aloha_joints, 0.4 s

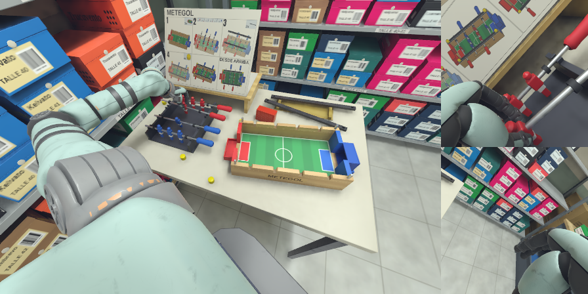R joints 128 79 -104 115 -115 75 -137, 502 -213 327, 0 0 -100, 100 0 0, 81, tips 13 -10 103, 18 89 104, 3 90 105. L joints -28 74 27 98 80 -58 39, 353 626 83, 1 0 -100, -91 -42 -1, 8, tips 13 -29 104, 18 -49 105, 7 -49 105. Torso joints 253. Base. Head 48 49. Camera 103 60 552, 35 49 -80, 74 -67 -8
[-0.490, 1.293, 0.466, 1.711, 1.394, -1.006, 0.678, 0.09, 0.013, -0.029, 0.104, 0.018, -0.049, 0.105, 0.007, -0.049, 0.105, 2.227, 1.385, -1.812, 2.011, -2.007, 1.302, -2.382, 1.00, 0.013, -0.010, 0.103, 0.018, 0.089, 0.104, 0.003, 0.090, 0.105, 0.253, 0.000, 0.000, 0.000, 0.833, 0.849]

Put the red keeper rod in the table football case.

[-0.532, 1.326, 0.542, 1.727, 1.458, -1.049, 0.687, 0.00, 0.018, -0.064, 0.084, 0.016, -0.024, 0.091, 0.005, -0.036, 0.098, 2.227, 1.384, -1.812, 2.011, -2.007, 1.302, -2.382, 1.00, 0.013, -0.010, 0.103, 0.018, 0.089, 0.104, 0.003, 0.090, 0.105, 0.254, 0.000, 0.000, 0.000, 0.833, 0.849]
